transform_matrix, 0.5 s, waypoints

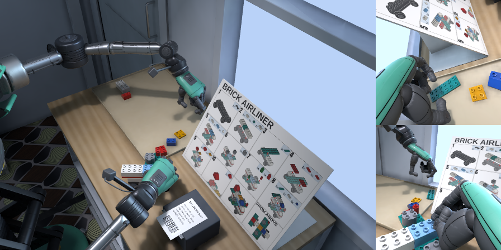R 574 32 924, -5 72 -70, 73 50 47, 0, tips 21 44 80, 17 47 124, 6 44 75, -10 40 66, -22 39 60. L 684 276 922, -1 -1 -100, -75 66 0, 19, tips 17 -24 107, 16 -74 108, 7 -43 74, -10 -40 66, -22 -39 60. Base. Camera 622 -628 1717, 4 72 -69, 100 -6 0
right matrix: -0.685 0.727 -0.046 0.574 0.485 0.503 0.716 0.032 0.543 0.468 -0.697 0.924; gripper: 0.000; thumb: 0.021 0.044 0.080; index: 0.017 0.047 0.124; middle: 0.006 0.044 0.075; ring: -0.010 0.040 0.066; little: -0.022 0.039 0.060
left matrix: -0.664 -0.748 -0.008 0.684 -0.748 0.664 -0.012 0.276 0.015 -0.002 -1.000 0.922; gripper: 0.019; thumb: 0.017 -0.024 0.107; index: 0.016 -0.074 0.108; middle: 0.007 -0.043 0.074; ring: -0.010 -0.040 0.066; little: -0.022 -0.039 0.060
base: 0.000 0.000 0.000

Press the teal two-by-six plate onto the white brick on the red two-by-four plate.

right matrix: -0.685 0.727 -0.047 0.575 0.484 0.502 0.717 0.031 0.545 0.468 -0.696 0.924; index: 0.017 0.048 0.124
left matrix: -0.644 -0.765 -0.008 0.736 -0.765 0.644 -0.004 0.269 0.008 0.004 -1.000 0.867; gripper: 0.016; thumb: 0.016 -0.023 0.107; index: 0.017 -0.067 0.108; middle: 0.006 -0.043 0.074; ring: -0.010 -0.041 0.065; little: -0.021 -0.039 0.060
base: 0.000 0.000 0.001
